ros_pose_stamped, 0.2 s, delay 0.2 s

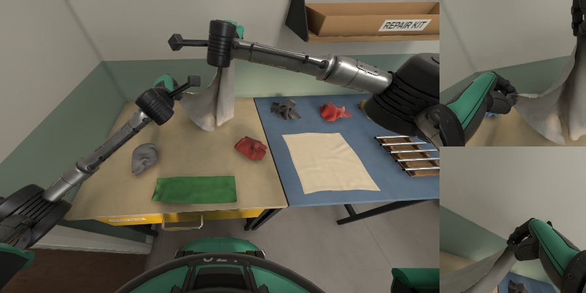R 658 -12 1106, 61 -8 -79, 78 -10 62, 0, tips 15 49 120, 22 55 125, 4 54 125, -13 50 122, -28 52 109. L 592 141 995, 58 -19 -79, -76 -46 -46, 0, tips 15 -49 121, 21 -58 125, 4 -53 123, -12 -52 122, -28 -54 109. Base. Head 0 46. Camera 129 0 1300, 61 0 -79, 0 -100 0
right_pose: {position: {x: 0.6576, y: -0.0122, z: 1.1060}, orientation: {x: 0.709, y: 0.624, z: 0.217, w: 0.245}}
right_gripper: {position: 0.0000}
right_thumb: {thumb_x: 0.0150, thumb_y: 0.0490, thumb_z: 0.1202}
right_index: {index_x: 0.0220, index_y: 0.0548, index_z: 0.1249}
right_middle: {middle_x: 0.0038, middle_y: 0.0545, middle_z: 0.1249}
right_ring: {ring_x: -0.0127, ring_y: 0.0501, ring_z: 0.1216}
right_little: {little_x: -0.0275, little_y: 0.0521, little_z: 0.1093}
left_pose: {position: {x: 0.5917, y: 0.1410, z: 0.9951}, orientation: {x: -0.795, y: 0.513, z: -0.313, w: 0.085}}
left_gripper: {position: 0.0000}
left_thumb: {thumb_x: 0.0151, thumb_y: -0.0488, thumb_z: 0.1206}
left_index: {index_x: 0.0213, index_y: -0.0580, index_z: 0.1253}
left_middle: {middle_x: 0.0037, middle_y: -0.0535, middle_z: 0.1231}
left_ring: {ring_x: -0.0124, ring_y: -0.0523, ring_z: 0.1217}
left_little: {little_x: -0.0279, little_y: -0.0536, little_z: 0.1093}
base: {forward: 0.0000, left: 0.0000, turn_left: 0.000}
head: {pan: 0.000, tilt: 0.803}

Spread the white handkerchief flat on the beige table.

right_pose: {position: {x: 0.6561, y: -0.0263, z: 1.0921}, orientation: {x: 0.689, y: 0.658, z: 0.208, w: 0.221}}
right_thumb: {thumb_x: 0.0189, thumb_y: 0.0662, thumb_z: 0.1105}
right_index: {index_x: 0.0200, index_y: 0.0395, index_z: 0.1180}
right_middle: {middle_x: 0.0045, middle_y: 0.0469, middle_z: 0.1212}
left_pose: {position: {x: 0.6063, y: 0.1518, z: 1.0169}, orientation: {x: -0.759, y: 0.584, z: -0.260, w: 0.125}}
left_thumb: {thumb_x: 0.0186, thumb_y: -0.0676, thumb_z: 0.1101}
left_index: {index_x: 0.0199, index_y: -0.0417, index_z: 0.1189}
left_middle: {middle_x: 0.0042, middle_y: -0.0495, middle_z: 0.1212}
left_ring: {ring_x: -0.0124, ring_y: -0.0522, ring_z: 0.1217}
base: {forward: -0.0001, left: 0.0000, turn_left: 0.000}
